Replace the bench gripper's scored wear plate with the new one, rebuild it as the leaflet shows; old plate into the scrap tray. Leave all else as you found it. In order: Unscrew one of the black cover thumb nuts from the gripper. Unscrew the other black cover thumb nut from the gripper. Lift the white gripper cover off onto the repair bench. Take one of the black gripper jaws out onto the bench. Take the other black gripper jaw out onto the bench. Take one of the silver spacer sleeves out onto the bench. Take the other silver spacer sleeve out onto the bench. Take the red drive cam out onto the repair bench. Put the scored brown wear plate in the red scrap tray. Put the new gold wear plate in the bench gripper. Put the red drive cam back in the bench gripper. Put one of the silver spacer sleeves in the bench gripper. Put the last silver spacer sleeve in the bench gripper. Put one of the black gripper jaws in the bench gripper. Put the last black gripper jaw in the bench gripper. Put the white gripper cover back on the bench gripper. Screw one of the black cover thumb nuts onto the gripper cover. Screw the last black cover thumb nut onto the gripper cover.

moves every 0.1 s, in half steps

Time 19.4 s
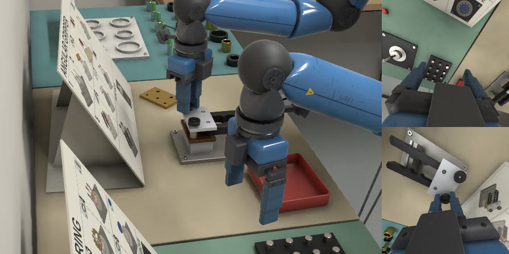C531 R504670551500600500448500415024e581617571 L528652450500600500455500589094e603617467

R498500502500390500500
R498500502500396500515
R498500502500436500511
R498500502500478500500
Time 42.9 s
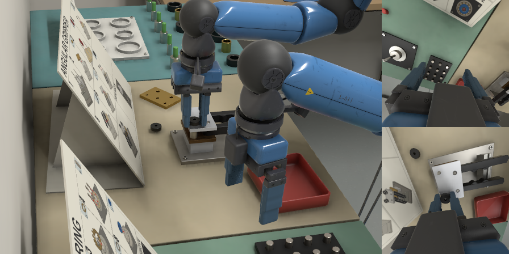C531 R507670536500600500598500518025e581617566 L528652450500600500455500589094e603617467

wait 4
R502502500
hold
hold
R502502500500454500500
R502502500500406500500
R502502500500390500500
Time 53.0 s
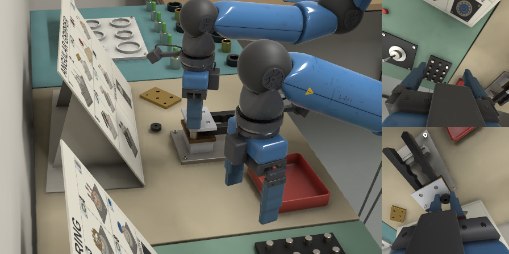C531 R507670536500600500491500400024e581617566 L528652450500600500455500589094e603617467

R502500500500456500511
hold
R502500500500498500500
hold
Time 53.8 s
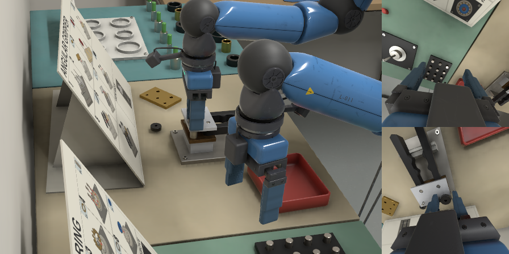C531 R508670536500600500506500400035e581617567 L528652450500600500455500589094e603617467

R500500500500588500500
R500500500500590500500
R500498500500590500500
R500498500500582500465
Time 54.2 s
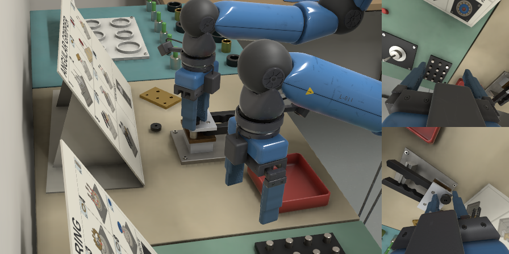C531 R508670536500600500441500419035e581617567 L528652450500600500455500589094e603617467

R500500500500552500500
hold
hold
hold
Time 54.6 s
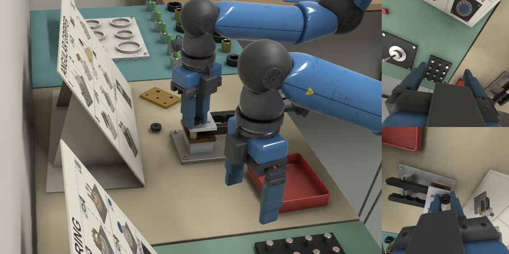C531 R507670536500600500424500435025e581617566 L528652450500600500455500589094e603617467

hold
hold
hold
R502498500500460500500
R502498500500418500500
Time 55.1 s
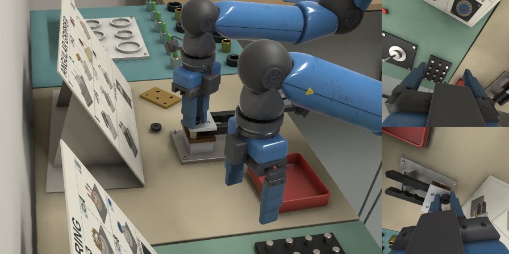C531 R508670536500600500440500420024e581617567 L528652450500600500455500589094e603617467

R502500500500406500500
R500500500500412500500
R500496500500444500500
R502492500
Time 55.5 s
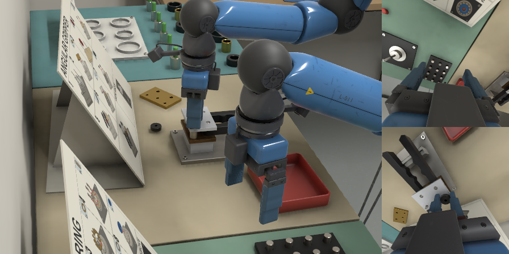C531 R508669536500600500488500401024e581617566 L528652450500600500455500589094e603617467

hold
R500498500
hold
hold
R500490500
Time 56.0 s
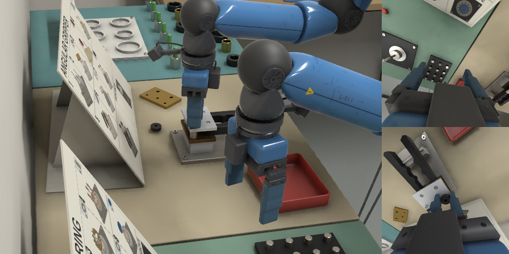C531 R508669536500600500487500401024e581617566 L528652450500600500455500589094e603617467

R500482500500504500500
R494474500500524500500
R484470497500550500500
R472484494500574500500
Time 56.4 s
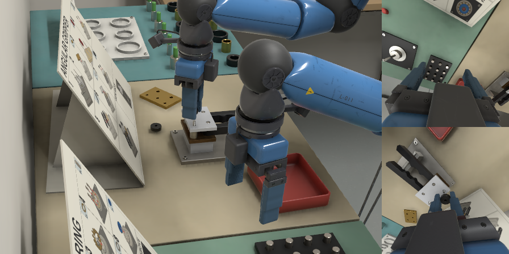C531 R505663535500600500461500408024e579616566 L528652450500600500455500589094e603617467

R464506492500592500500
R466518492500600500500
R472522494500602500500
R478526495500602500500
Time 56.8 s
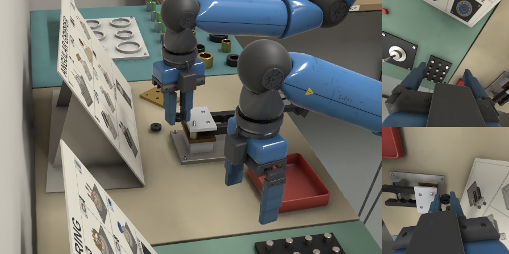C531 R499667534500600500412500452024e573612564 L528652450500600500455500589094e603617467

R482528495500602502500
R486528497500602502500
R486530497500602500500
R486532497500604500500
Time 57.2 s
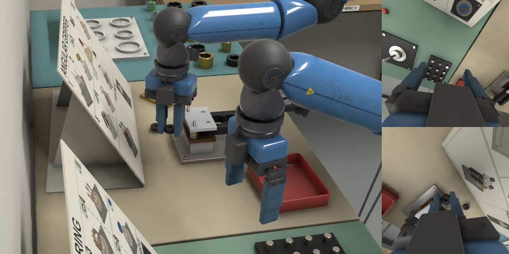C531 R495674533500600500404500529024e569610562 L528652450500600500455500589094e603617467

R490534497500602500500
R492538498500602502500
R492542498500600502500
R496540500500580500500
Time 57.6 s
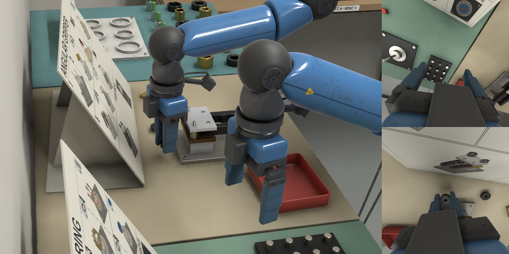C531 R493684532500600500459500591024e566607561 L528652450500600500455500589094e603617467

R498534500498556500500
R500528500498530502500
R500518500
R500510500
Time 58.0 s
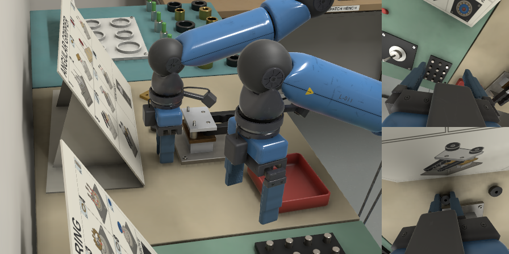C531 R493690533500600500478500597024e564606560 L528652450500600500455500589094e603617467

R500504500500500500514
R500502500500500500511
hold
R500502500
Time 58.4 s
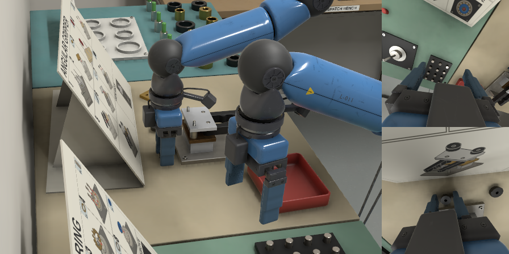C531 R492690532499600500478500597038e563605560 L528652450500600500455500589094e603617467

hold
hold
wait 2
R502492500
R502480500
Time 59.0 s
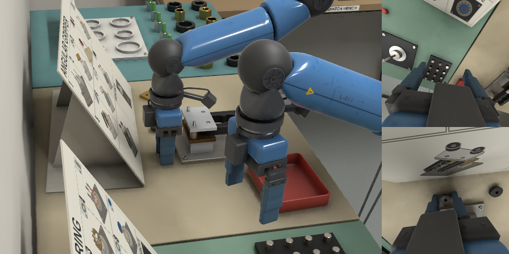C531 R493689533500600500478500597035e564606560 L528652450500600500455500589094e603617467

R500466500
R500454500500496500533
R504444502500472498500
R510436507502444498500
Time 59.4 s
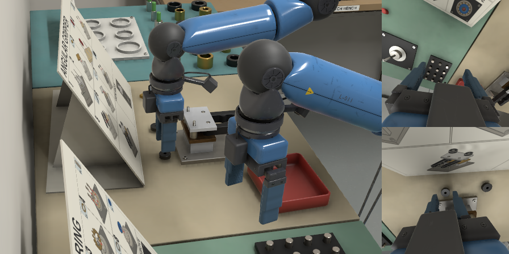C531 R493680533500600500468500595044e566608561 L528652450500600500455500589094e603617467

R517434511502420500500
R527442518500404500500
R535454524500400498500
R544466529500400498500
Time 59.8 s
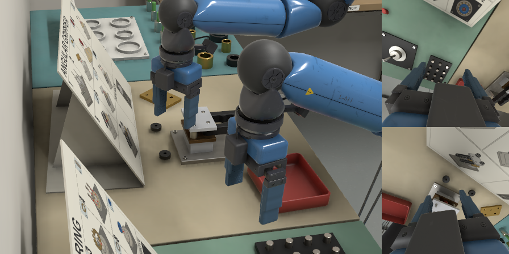C531 R498667536500600500416500554068e573613565 L528652450500600500455500589094e603617467

R552484533500400500500
R554502535500404500500
R540522528502426498500
R525536518502452498500
